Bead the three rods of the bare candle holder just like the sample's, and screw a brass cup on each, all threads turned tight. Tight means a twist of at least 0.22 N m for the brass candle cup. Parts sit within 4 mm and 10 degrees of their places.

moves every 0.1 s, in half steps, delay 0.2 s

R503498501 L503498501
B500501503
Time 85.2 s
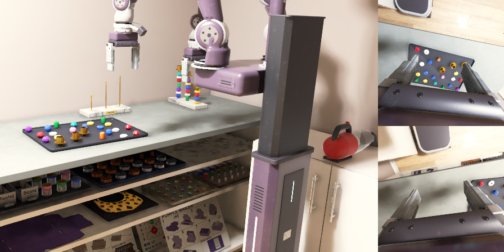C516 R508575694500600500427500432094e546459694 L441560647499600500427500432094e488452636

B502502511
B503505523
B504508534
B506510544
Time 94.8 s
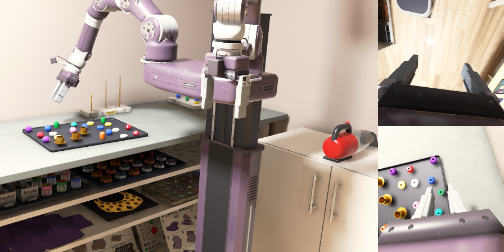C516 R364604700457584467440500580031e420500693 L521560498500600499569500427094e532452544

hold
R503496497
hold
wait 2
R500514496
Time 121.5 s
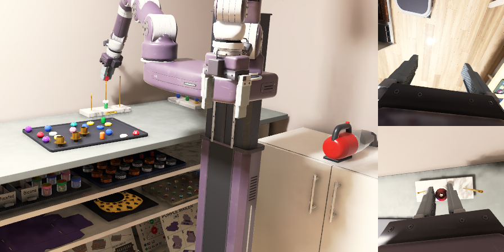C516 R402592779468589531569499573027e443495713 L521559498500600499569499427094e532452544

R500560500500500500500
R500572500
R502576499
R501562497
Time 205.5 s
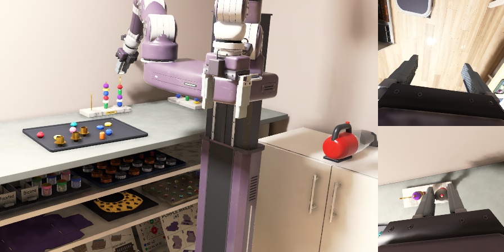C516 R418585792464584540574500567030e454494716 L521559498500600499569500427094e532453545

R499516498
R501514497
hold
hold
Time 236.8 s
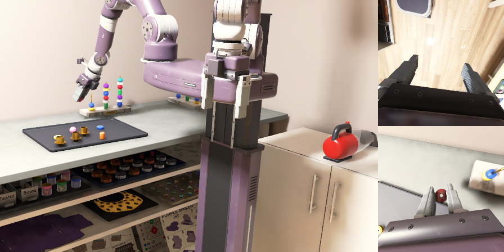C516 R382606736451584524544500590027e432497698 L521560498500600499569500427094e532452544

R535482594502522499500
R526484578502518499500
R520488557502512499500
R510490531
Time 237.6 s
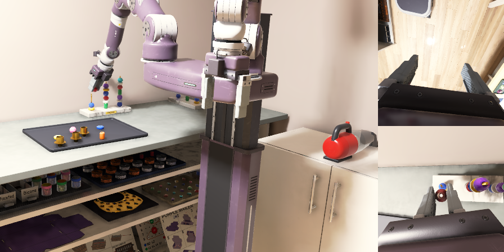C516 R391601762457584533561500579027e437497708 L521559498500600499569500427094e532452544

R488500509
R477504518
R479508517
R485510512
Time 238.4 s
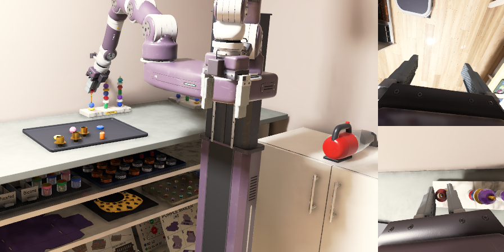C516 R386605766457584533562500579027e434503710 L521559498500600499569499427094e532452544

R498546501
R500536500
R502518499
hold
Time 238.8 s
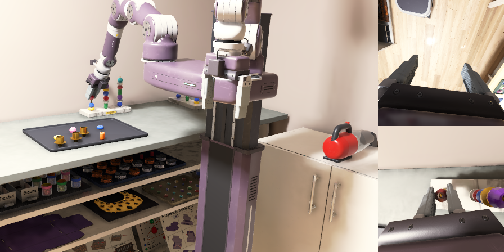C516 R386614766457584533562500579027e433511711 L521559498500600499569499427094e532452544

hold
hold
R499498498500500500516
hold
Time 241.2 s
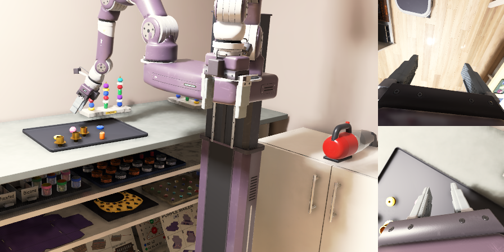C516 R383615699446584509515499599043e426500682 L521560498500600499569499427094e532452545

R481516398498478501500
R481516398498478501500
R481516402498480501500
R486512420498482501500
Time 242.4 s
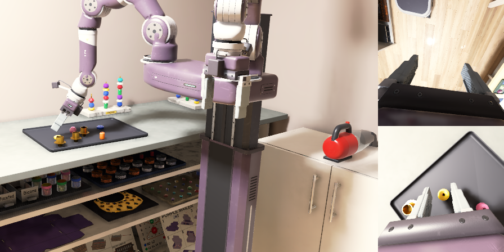C516 R374622660446584493488500599043e416505662 L521560498500600499569500427094e532452544

R501536502
R501532502
R501518502
R503504501
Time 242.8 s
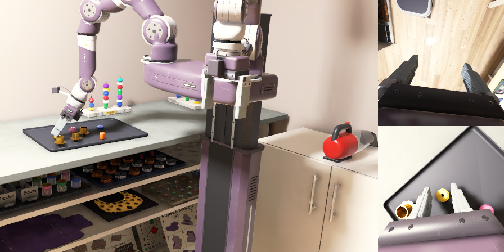C516 R374629660446584493488500599043e414513662 L521560498500600499569500427094e532452544

hold
R502498499502500499479
hold
hold
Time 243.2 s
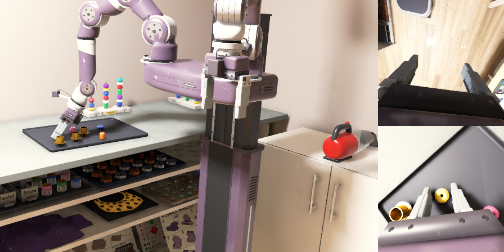C516 R374630661446584493488500599043e414513662 L521560498500600499569500427094e532452544

hold
hold
hold
R503494501
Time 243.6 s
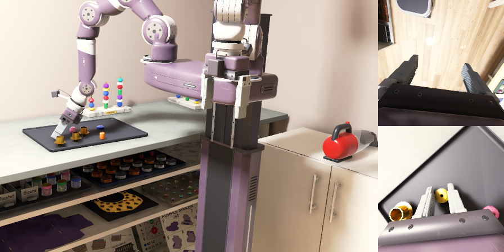C516 R374630660446584494488500599030e414513662 L521560498500600499569500427094e532452544

R503470501
R502448506498504501500
R506442536498514501500
R511446571500522500500
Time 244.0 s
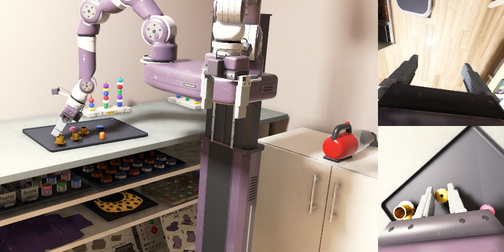C516 R374625661446584494489500599030e415508662 L521560498500600499569499427094e532452544

R517458597500524500500
R518474607500524500500
R518480611502524499500
R518480611502524499500
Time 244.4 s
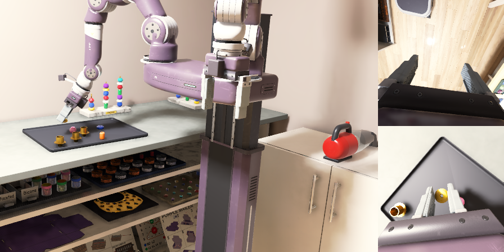C516 R377615680445584502506501600030e421500673 L521560498500600499569500427094e532452544

R518480611502524499500
R520480610502526499500
R520480610502526499500
R520480610502524499500
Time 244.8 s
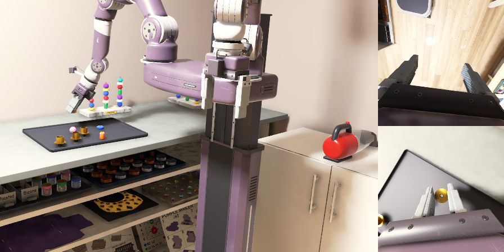C516 R381611705447584513524500597030e428497685 L521560498500600499569500427094e532452544

R521480612502524499500
R521478612502524499500
R521478612502524499500
R521478612502526499500
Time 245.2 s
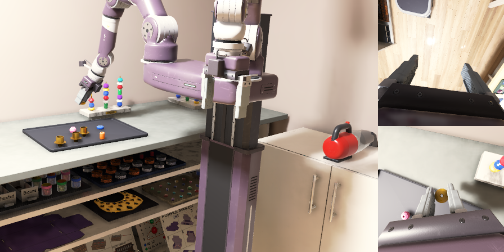C516 R386607729450584522540500592030e433496695 L521560498500600499569500427094e532452544

R521478612502526499500
R520480606503524501500
R518482590503520501500
R512484568502514499500
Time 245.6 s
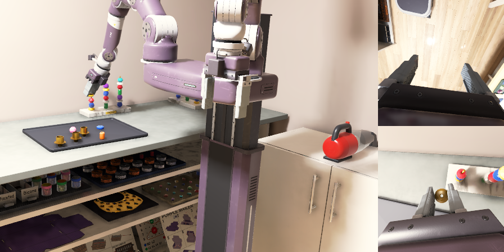C516 R390603753455584530556500583030e436496705 L521560498500600499569500427094e532452544

R506490538502508499500
hold
hold
hold
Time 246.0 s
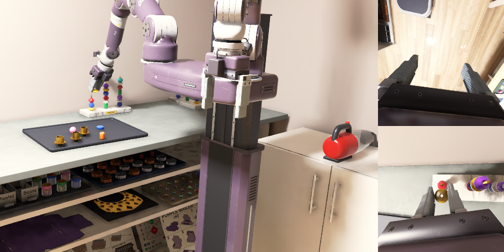C516 R391602762457584534561500579030e437497708 L521559498500600499569500427094e532452544

R502496499
R498498501
R485500512
R476502520
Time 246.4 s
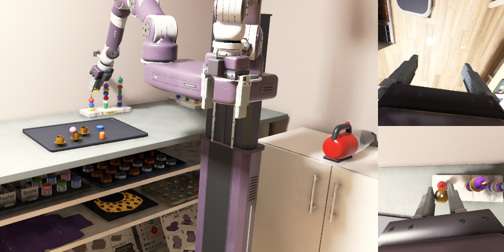C516 R391602762457584534561499579030e437497708 L521560498500600499569500427094e532452544

R478508520
R484514513
R493516505
R499516503
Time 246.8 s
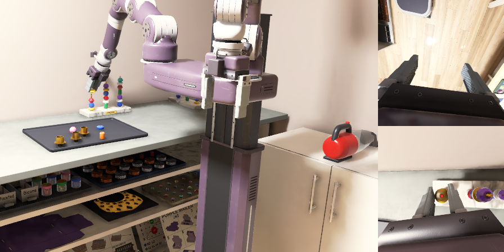C516 R387604766458584533561500579030e434501710 L521559498500600499569499427094e532452544

R502510499
hold
hold
hold
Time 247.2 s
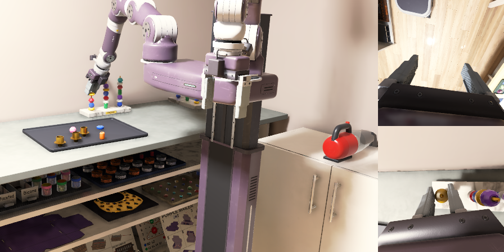C516 R386607766457584534561500579030e434504710 L521560498500600499569500427094e532452544

R500510500
R502522499
R502516499
R500502500
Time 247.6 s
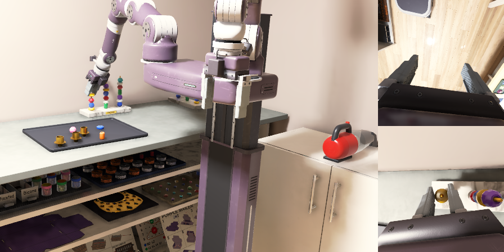C516 R386610766457584534561500579030e434507711 L521560498500600499569500427094e532452544

hold
hold
hold
R502498499500500500512
hold
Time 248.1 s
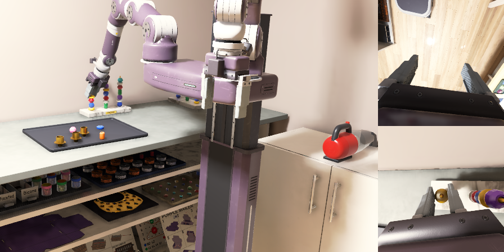C516 R386610766457584534561500579030e434507711 L521560498500600499569499427094e532452544

hold
hold
R503496497
R513482489500498500500
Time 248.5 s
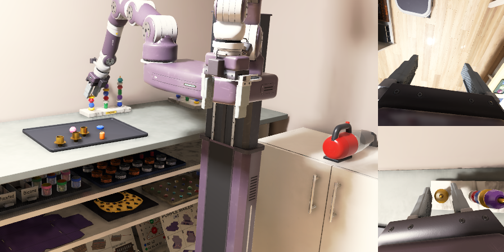C516 R386610766457584534561500579042e434507711 L521559498500600499569499427094e532452544

R524470478500494500500
R528466474497482499500
R528468472496470495500
R525476466495464493500
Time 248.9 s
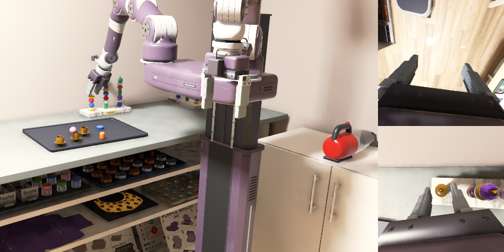C516 R390605763455584531556500583042e437501710 L521560498500600499569499427094e532452544

R523480465495464493500
R517486461494464491500
R512494459496464491500
R509500458497462493500
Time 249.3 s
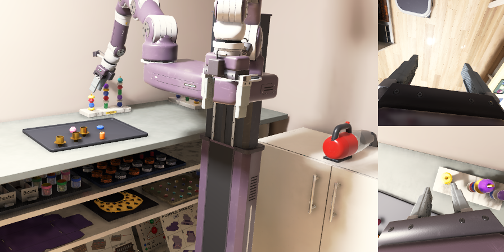C516 R395601756454587516532500595042e440495711 L521559498500600499569499427094e532452544

R507502457497462493500
R506506455497464493500
R502508452500464494500
R502508452500464494500
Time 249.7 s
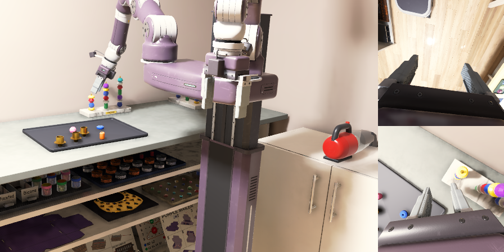C516 R396602747457590502504500600042e440494710 L521560498500600499569499427094e532452544

R502508452499464492500
R502508452501464491500
R503508454502464493500
R503508454502464493500
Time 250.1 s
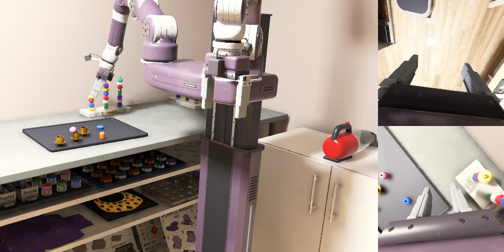C516 R396604736464593492476500597042e437493708 L521560498500600499569499427094e532452544

R505510453502464493500
R506510455502464493500
R504508455502466495500
R504508455504466494500
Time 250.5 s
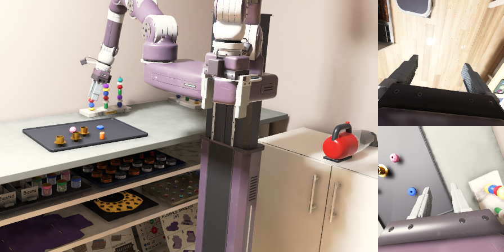C516 R397607726472595484450500587042e434493706 L521560498500600499569499427094e532452544

R504508455504464494500
R504508455504464494500
R504508455504464494500
R504508455505464496500
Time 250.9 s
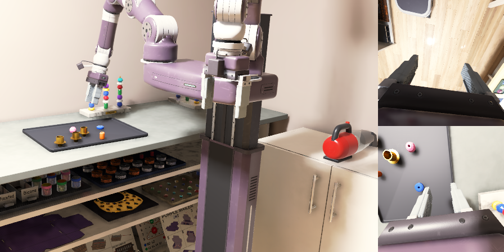C516 R398609717481596481429500570042e429493702 L521560498500600499569499427094e532452544

R505508457507464495500
R504508460507464495500
R503508458505464496500
R503508458506466498500
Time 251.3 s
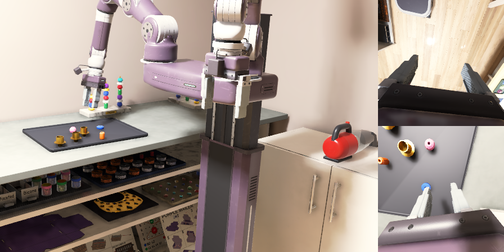C516 R398611707490598482412500547042e424492697 L521560498500600499569499427094e532452544

R505508457507466497500
R505508457507464497500
R503508458506464500500
R502508461506464500500
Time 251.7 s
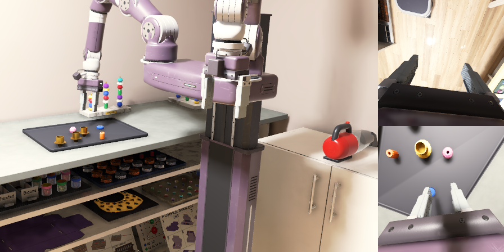C516 R399614698497599486402500522042e419492691 L521560498500600499569499427094e532452544

R504508460506464500500
R504508460506466500500
R504508460507466502500
R501508459507464502500
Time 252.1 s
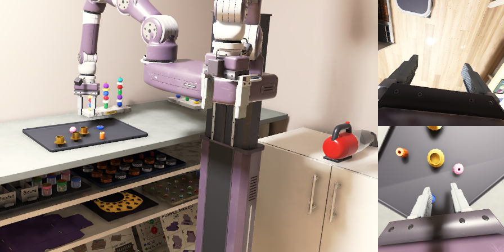C516 R399616689501600491400500494042e414492684 L521560498500600499569499427094e532452545

R501508459507464502500
R502508461507466502500
R501506463507466502500
R501504470505472502500
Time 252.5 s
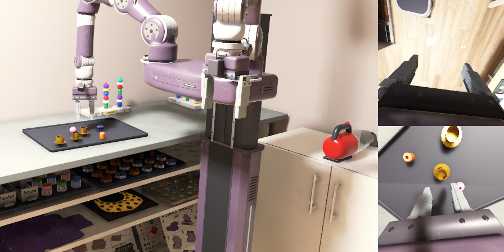C516 R399618680501600497406500467042e410493676 L521560498500600499569499427094e532452545

R500504478503480503500
R502502488
R501498497500498500500
hold
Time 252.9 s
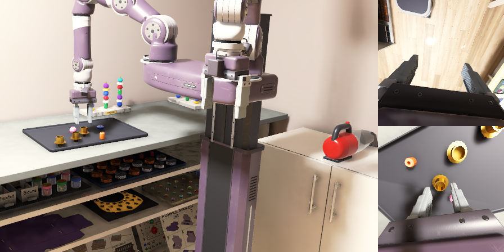C516 R399620675500600500412500453042e407493672 L521560498500600499569500427094e532452544

hold
hold
hold
R504516500
R506534500
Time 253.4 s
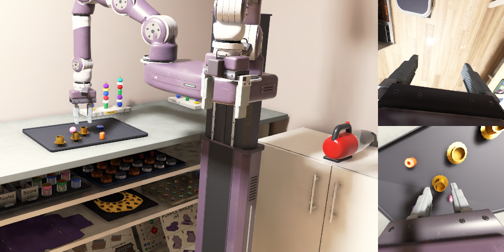C516 R399619675500600500412500453042e407493672 L521560498500600499569500427094e532452544

R504538499
R502534499
R501518502
hold
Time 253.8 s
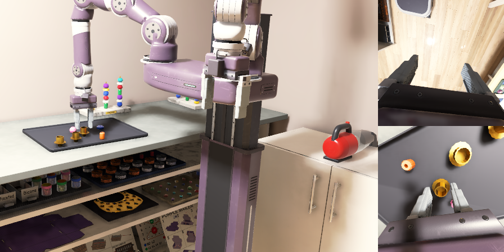C516 R399627675501600500412501453042e405501672 L521560498500600499569500427094e532452544

hold
R504498499500500500460
R502498499500500500460
R502498499500500500463
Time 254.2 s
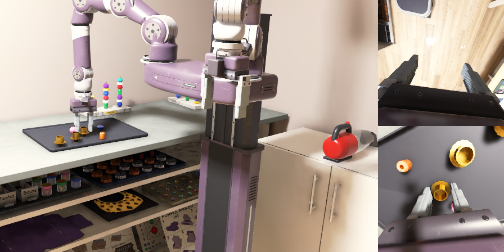C516 R399628675500600500412500453042e405502672 L521560498500600499569500427094e532452544

hold
R502494499
R502476499500498500500
R501456502500492500500
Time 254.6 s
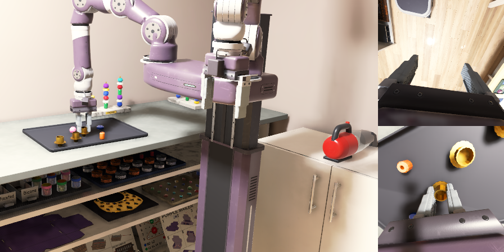C516 R399628675500600500412500453027e405501672 L521560498500600499569499427094e532452544

R497446508500480500500
R490448513500468500500
R488460518500464500500
R485472521500464500500
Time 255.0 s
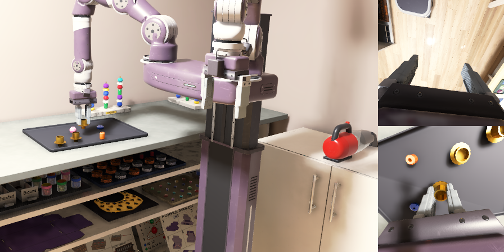C516 R398618676500600500420500440027e409492672 L521560498500600499569500427094e532452544

R480476525500462500500
R479476528500462500500
R476476531500464500500
R476476533500464500500
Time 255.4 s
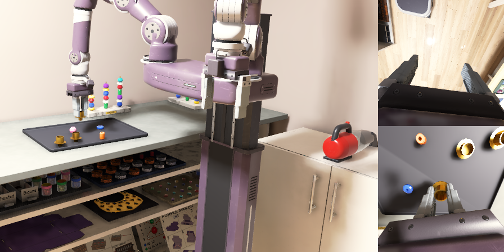C516 R394612681500600500441500420027e411488674 L521560498500600499569500427094e532452544

R475474534500462500500
R476474531500462500500
R476476531500464500500
R475476534501464502500
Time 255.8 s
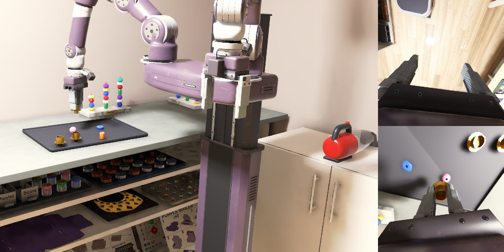C516 R388607689500600500466500406027e413486676 L521560498500600499569500427094e532452544

R475476534501464502500
R476476531500464500500
R482480524500470500500
R486484518501480502500
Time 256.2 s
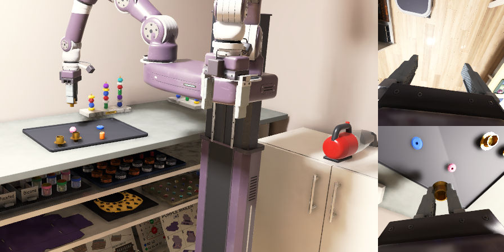C516 R382602696500600500494500400027e414485678 L521560498500600499569500427094e532452544

R493490509500490500500
R501496502500496500500
hold
hold
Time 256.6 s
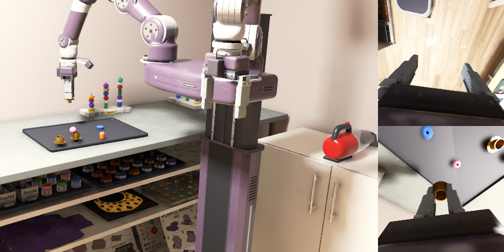C516 R380600698500600500504500400027e414485679 L521560498500600499569499427094e532452544

R502496499
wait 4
R503496501 B497499501
B488495501
B476489500
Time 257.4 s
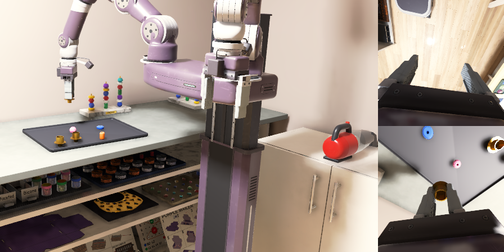C516 R380600698500600500504500400027e414485680 L521560498500600499569499427094e532452545

B465484500
R506500510 B456481500
B449478500
B445476500
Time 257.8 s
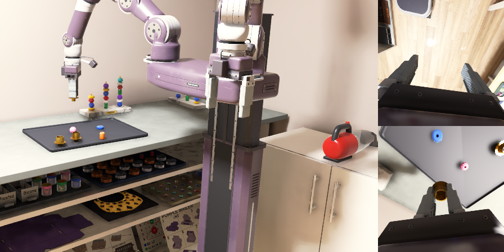C516 R385599710500600500505500400027e421485694 L527560509500600500569500427094e539452560

B445476500
B450478500
B455481500
B464484500
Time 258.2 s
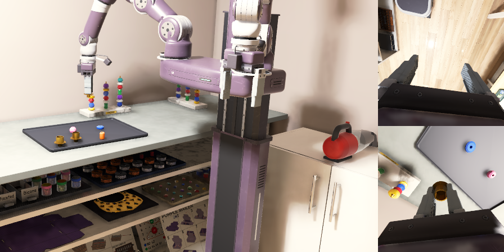C516 R396600735500600500505500400027e431485718 L537559534500600499569499427094e548452583

B475489500
R498496494502500499500 B487495500
hold
hold
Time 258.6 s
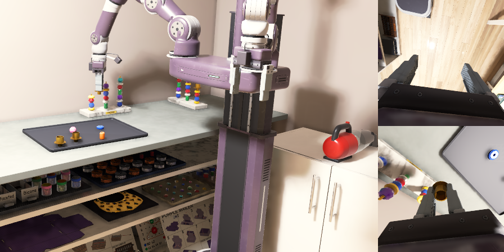C516 R402600750500600499504499400027e436485729 L544559549500600499569499427094e554453595

hold
hold
R504500505
hold
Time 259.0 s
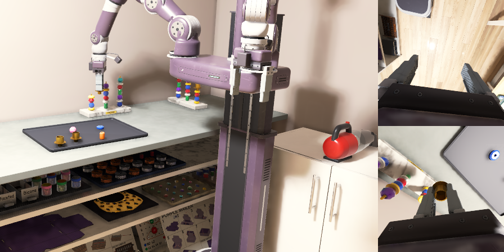C516 R401599748500600500505500400027e436485729 L543560547500600499569500427094e554452595

hold
hold
hold
R500498500500498500500
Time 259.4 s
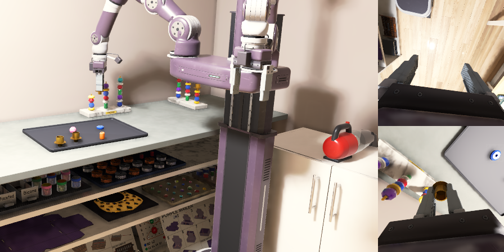C516 R402600749500600500505500400027e436485729 L543559548500600499569499427094e554452595

R497498508500490500500
R492498514500482500500
R486498518500474500500
R479496523501466502500
